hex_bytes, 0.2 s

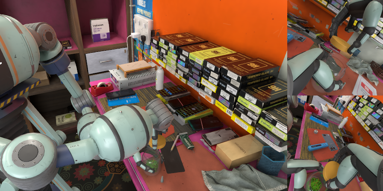R 45 540 556, 0 100 -2, 17 2 98, 54, tips 17 8 125, 24 76 125, 6 78 124, -10 43 56. L 43 629 511, 74 41 -53, -59 2 -80, 45, tips 17 -20 123, 21 -80 125, 5 -80 125, -12 -86 122. Camera 671, 0 53 85, 100 0 0

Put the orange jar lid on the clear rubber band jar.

83E79882F7FC7F57FF96E800800800800800800800800800800800800800800800800800800B1A800800800800800800800800800800800800
